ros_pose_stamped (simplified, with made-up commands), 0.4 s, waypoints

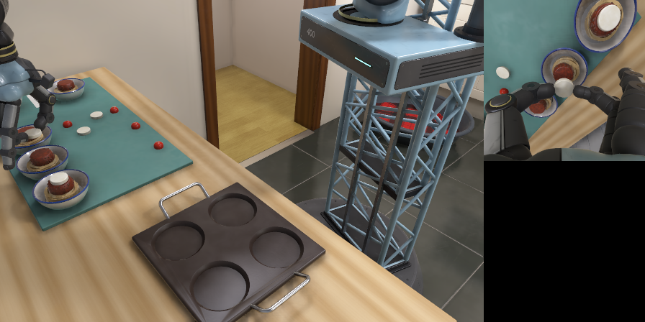R 847 -108 96, -1 0 -100, 65 76 0, 29, tips 0 -28 158, 30 101 174, 0 24 160, -30 101 174. Base. Camera 694 754 552, -31 -75 -59, -92 39 -1
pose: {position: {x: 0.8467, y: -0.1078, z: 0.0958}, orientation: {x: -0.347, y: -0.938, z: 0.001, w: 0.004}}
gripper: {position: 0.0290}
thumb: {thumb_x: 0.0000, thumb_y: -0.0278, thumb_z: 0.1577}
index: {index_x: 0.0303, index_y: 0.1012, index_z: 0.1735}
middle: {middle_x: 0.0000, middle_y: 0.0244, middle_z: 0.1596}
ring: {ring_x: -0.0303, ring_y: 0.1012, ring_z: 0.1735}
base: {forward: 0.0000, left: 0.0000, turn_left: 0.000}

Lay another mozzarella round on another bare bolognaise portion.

pose: {position: {x: 0.8455, y: -0.1080, z: 0.0663}, orientation: {x: -0.347, y: -0.938, z: 0.000, w: 0.002}}
gripper: {position: 0.0140}
thumb: {thumb_x: 0.0000, thumb_y: -0.0246, thumb_z: 0.1564}
index: {index_x: 0.0303, index_y: 0.1008, index_z: 0.1737}
middle: {middle_x: 0.0000, middle_y: 0.0196, middle_z: 0.1578}
ring: {ring_x: -0.0303, ring_y: 0.1008, ring_z: 0.1737}
base: {forward: 0.0001, left: 0.0000, turn_left: 0.000}
